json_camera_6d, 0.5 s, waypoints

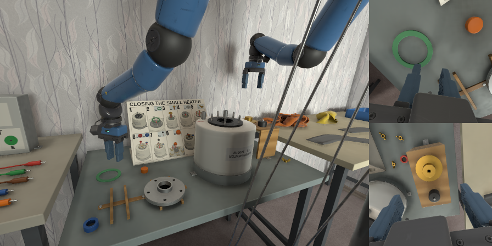R 367 -200 926, -2 96 27, 93 -8 37, 94. L -261 126 643, -2 96 27, 94 11 -33, 32. Base. Camera 394, 2 -96 -27
{"right": {"position": [0.367, -0.200, 0.926], "rotation": [-0.378, -0.258, 0.889, 0.926, -0.081, 0.370], "gripper": 0.094}, "left": {"position": [-0.261, 0.126, 0.643], "rotation": [0.348, -0.244, 0.905, 0.937, 0.114, -0.329], "gripper": 0.032}, "base": [0.000, 0.000, 0.000]}

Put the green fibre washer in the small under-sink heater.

{"right": {"position": [0.366, -0.163, 0.936], "rotation": [-0.378, -0.258, 0.889, 0.926, -0.082, 0.370], "gripper": 0.094}, "left": {"position": [-0.262, 0.162, 0.653], "rotation": [0.347, -0.244, 0.905, 0.937, 0.114, -0.329], "gripper": 0.032}, "base": [0.000, 0.000, 0.000]}
